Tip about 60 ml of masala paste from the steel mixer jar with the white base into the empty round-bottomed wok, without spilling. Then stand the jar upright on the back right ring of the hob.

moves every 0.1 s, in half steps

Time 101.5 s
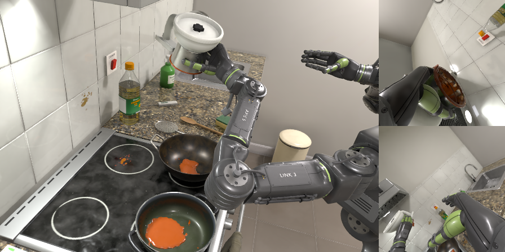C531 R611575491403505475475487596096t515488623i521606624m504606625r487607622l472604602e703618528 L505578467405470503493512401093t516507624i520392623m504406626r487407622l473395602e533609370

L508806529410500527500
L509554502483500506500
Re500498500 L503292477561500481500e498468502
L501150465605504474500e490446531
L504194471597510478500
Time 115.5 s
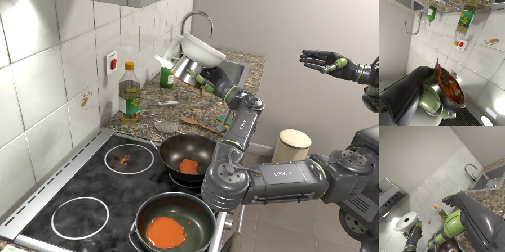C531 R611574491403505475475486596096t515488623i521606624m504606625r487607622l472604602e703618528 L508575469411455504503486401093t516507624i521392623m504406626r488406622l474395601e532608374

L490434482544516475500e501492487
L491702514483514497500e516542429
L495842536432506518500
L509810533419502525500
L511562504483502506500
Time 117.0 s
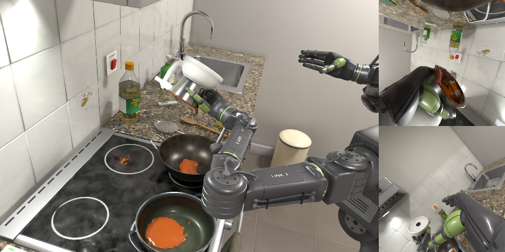C531 R610575491403506475474487596096t515488623i521606624m504606625r487607622l472604602e703618528 L508595471415450513506466406093t516507624i521392623m504406626r488406622l474394601e532611372

L509416484
L500492500504500497500
hold
hold
hold
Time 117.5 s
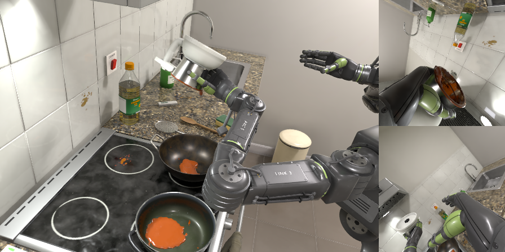C531 R610575491403506475475487596096t515488623i521606624m504606625r487607622l472604602e703618528 L509585469412453507506476403093t516507624i521392623m504406626r487406622l473395602e532609373

hold
hold
hold
hold
hold
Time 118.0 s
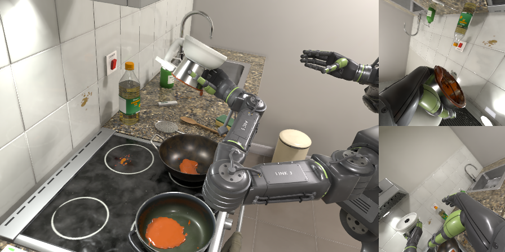C531 R611575491403506475475486596096t515488623i521606624m504606625r487607622l472604602e703618528 L509585469412452507506476403093t516507624i521392623m504406626r487406622l473395602e532609373

hold
hold
hold
hold
hold
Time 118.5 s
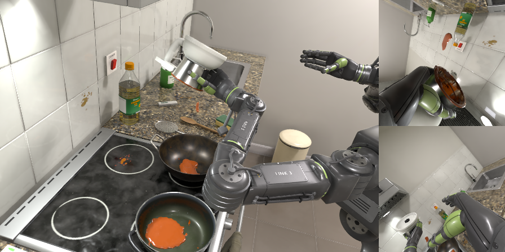C531 R611575491403506475475486596096t515488623i521606624m504606625r487607622l472604602e703618528 L509585469412452507506476403093t516507624i521392623m504406626r487406622l473395602e532609373

hold
hold
hold
hold
hold
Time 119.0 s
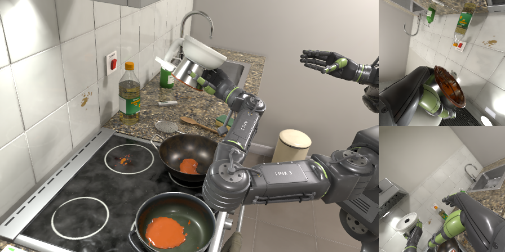C531 R611575491403506475475486596096t515488623i521606624m504606625r487607622l472604602e703618528 L509585469412452507506476403093t516507624i521392623m504406626r487406622l473395602e532609373

hold
hold
hold
L505502505489500506500
L508510509478498513500
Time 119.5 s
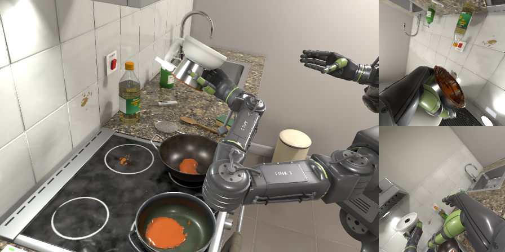C531 R611575491403506475475486596096t515488623i521606624m504606625r487607622l472604602e703618528 L509585469413452507506475403093t517507624i520392623m504406626r487406622l473395602e532609373

L511522512473500518500
L513534516470502521500
L515544515466502523500
L515552515465502526500
L516556517463502526500
